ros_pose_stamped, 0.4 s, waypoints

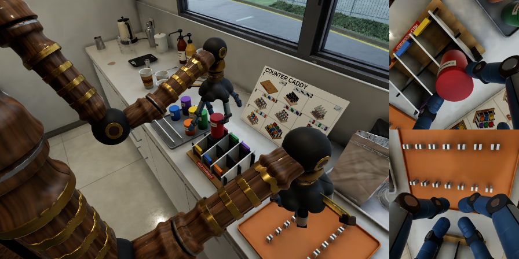R 549 -332 1056, 25 2 -97, -68 71 -16, 25, tips 0 -23 179, 22 0 178, 0 22 178, -23 0 178. L 610 121 1066, 0 1 -100, -1 100 1, 54, tips 0 37 178, 128 0 172, 0 -37 178, -124 0 173. Base. Camera 174 -486 1641, 36 67 -65, 84 -54 -9
right_pose: {position: {x: 0.5492, y: -0.3316, z: 1.0557}, orientation: {x: -0.377, y: 0.917, z: -0.038, w: 0.122}}
right_gripper: {position: 0.0250}
right_thumb: {thumb_x: 0.0000, thumb_y: -0.0229, thumb_z: 0.1787}
right_index: {index_x: 0.0221, index_y: -0.0005, index_z: 0.1784}
right_middle: {middle_x: 0.0001, middle_y: 0.0218, middle_z: 0.1785}
right_ring: {ring_x: -0.0226, ring_y: 0.0002, ring_z: 0.1783}
left_pose: {position: {x: 0.6103, y: 0.1207, z: 1.0655}, orientation: {x: -0.003, y: 1.000, z: 0.005, w: 0.001}}
left_gripper: {position: 0.0542}
left_thumb: {thumb_x: 0.0000, thumb_y: 0.0369, thumb_z: 0.1784}
left_index: {index_x: 0.1277, index_y: -0.0002, index_z: 0.1718}
left_middle: {middle_x: 0.0000, middle_y: -0.0369, middle_z: 0.1785}
left_ring: {ring_x: -0.1241, ring_y: 0.0001, ring_z: 0.1726}
base: {forward: 0.0000, left: 0.0000, turn_left: 0.000}

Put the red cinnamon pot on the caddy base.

right_pose: {position: {x: 0.5493, y: -0.3310, z: 1.0559}, orientation: {x: -0.378, y: 0.917, z: -0.044, w: 0.120}}
right_gripper: {position: 0.0249}
right_thumb: {thumb_x: 0.0000, thumb_y: -0.0230, thumb_z: 0.1784}
right_index: {index_x: 0.0222, index_y: -0.0004, index_z: 0.1784}
right_middle: {middle_x: 0.0001, middle_y: 0.0223, middle_z: 0.1784}
right_ring: {ring_x: -0.0225, ring_y: 0.0002, ring_z: 0.1783}
left_pose: {position: {x: 0.6104, y: 0.1207, z: 0.9995}, orientation: {x: 0.002, y: 1.000, z: 0.002, w: 0.000}}
left_gripper: {position: 0.0398}
left_thumb: {thumb_x: 0.0000, thumb_y: 0.0332, thumb_z: 0.1769}
left_index: {index_x: 0.1335, index_y: -0.0002, index_z: 0.1672}
left_middle: {middle_x: 0.0001, middle_y: -0.0308, middle_z: 0.1763}
left_ring: {ring_x: -0.1238, ring_y: 0.0000, ring_z: 0.1728}
base: {forward: 0.0002, left: 0.0001, turn_left: 0.000}
